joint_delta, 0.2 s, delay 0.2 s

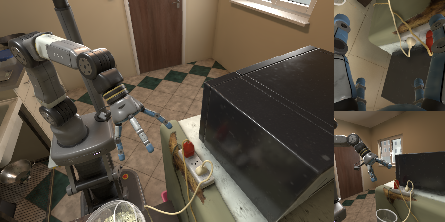R joints -40 5 89 -12 48 -49, 402 281 156, 56 28 -77, -16 96 24, 126, tips 0 -73 123, 73 0 123, 0 73 123, -73 0 124. Torso joints 279. Camera 722 244 537, -71 23 -67, 35 94 -5

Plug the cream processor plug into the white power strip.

done
